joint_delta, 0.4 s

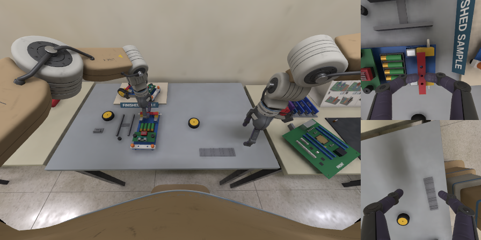R joints 113 38 -118 121 -69 8 5, 340 -267 936, 0 0 -100, -97 26 0, 75, tips 0 -46 146, 0 45 146. L joints 95 0 -127 49 -62 26 -37, 501 166 860, 0 0 -100, 100 -3 0, 10, tips 0 15 131, 0 -11 131. Torso joints 514. Base. Head 0 54. Camera 94 -1 1373, 58 0 -81, 0 -100 0

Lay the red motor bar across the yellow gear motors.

Rt500500500i500500500 L501508504512500492503490t500494497i500509495 B500500500 E501500
